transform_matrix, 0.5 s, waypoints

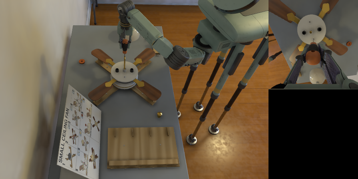R 655 -180 1053, 0 0 -100, 84 -54 0, 31. Base. Camera 1072 824 2042, -27 -54 -79, -92 39 5
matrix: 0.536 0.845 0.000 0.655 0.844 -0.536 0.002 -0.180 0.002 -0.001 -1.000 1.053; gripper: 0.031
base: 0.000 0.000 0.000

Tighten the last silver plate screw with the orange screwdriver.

matrix: 0.355 0.935 0.002 0.656 0.935 -0.355 0.002 -0.181 0.003 0.001 -1.000 1.049; gripper: 0.025
